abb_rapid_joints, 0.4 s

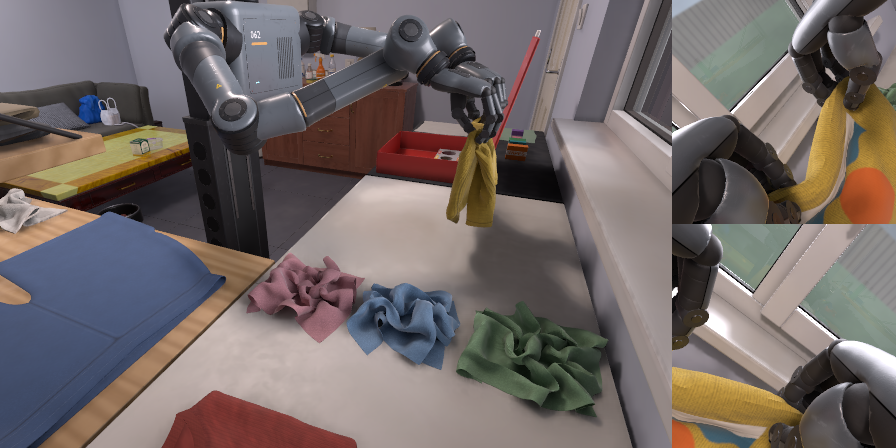R joints 47 32 -36 97 18 -75 47, 705 -98 1020, 26 2 -96, 96 6 26, 1, tips 18 45 120, 25 62 125, 6 63 125, -13 57 122. L joints 65 50 -62 101 45 -50 48, 684 32 1020, 22 -13 -97, -86 44 -26, 2, tips 18 -43 121, 25 -62 125, 6 -60 124, -13 -54 121. Torso joints 640. Base. Camera 840 -844 1199, -46 75 -47, 85 52 0
T_ROB_R: MoveAbsJ [46.7,31.9,-36.4,97.4,18.3,-74.7,46.7], vmax, fine, tool0;
T_ROB_R: g_MoveTo 1.2;
T_ROB_R: Set_thumb [18.3,44.9,119.7];
T_ROB_R: Set_index [24.9,62.3,124.6];
T_ROB_R: Set_middle [5.6,62.9,124.6];
T_ROB_R: Set_ring [-13.4,56.9,121.5];
T_ROB_L: MoveAbsJ [64.9,50.4,-62.2,101.4,45.1,-50.5,47.5], vmax, fine, tool0;
T_ROB_L: g_MoveTo 2.0;
T_ROB_L: Set_thumb [18.4,-42.6,120.9];
T_ROB_L: Set_index [24.8,-61.9,125.0];
T_ROB_L: Set_middle [5.6,-60.4,124.2];
T_ROB_L: Set_ring [-13.2,-54.4,120.8];
Set_torso [640.0];
Set_base [0.0,0.0,0.0];

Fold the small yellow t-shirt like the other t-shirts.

T_ROB_R: MoveAbsJ [47.7,31.2,-36.6,94.9,18.5,-73.5,46.3], vmax, fine, tool0;
T_ROB_R: g_MoveTo 0.0;
T_ROB_R: Set_thumb [21.4,68.1,107.3];
T_ROB_R: Set_index [22.9,40.6,115.6];
T_ROB_R: Set_middle [5.6,51.2,119.6];
T_ROB_R: Set_ring [-13.6,56.4,121.4];
T_ROB_L: MoveAbsJ [65.4,49.5,-62.4,99.1,46.0,-49.6,46.2], vmax, fine, tool0;
T_ROB_L: g_MoveTo 0.0;
T_ROB_L: Set_thumb [21.6,-68.8,106.4];
T_ROB_L: Set_index [22.9,-39.1,115.6];
T_ROB_L: Set_middle [5.6,-49.6,119.3];
T_ROB_L: Set_ring [-13.5,-54.9,120.7];
